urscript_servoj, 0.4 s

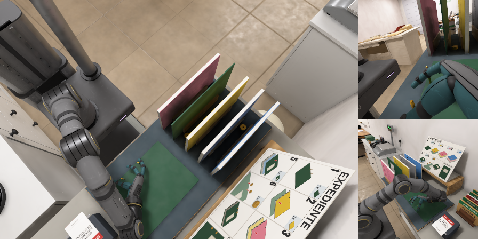R joints 11 54 -6 77 -150 -112 90, 365 -17 887, -86 2 -51, 2 100 0, 79, tips 13 -15 102, 18 54 105, 3 100 103. Torso joints 497. Base. Camera 574 48 1833, -21 21 -95, 72 69 0
servoj([0.1905, 0.9346, -0.1057, 1.3437, -2.6241, -1.9622, 1.5662])
rq_move(5)
set_thumb([0.013, -0.015, 0.102])
set_index([0.018, 0.054, 0.105])
set_middle([0.003, 0.100, 0.103])
set_torso([0.497])
set_base([0.000, 0.000, 0.0000])

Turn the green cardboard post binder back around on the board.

servoj([0.1972, 0.9692, -0.0973, 1.3334, -2.6308, -1.9583, 1.5719])
rq_move(4)
set_thumb([0.013, -0.014, 0.101])
set_base([0.000, 0.000, -0.0005])
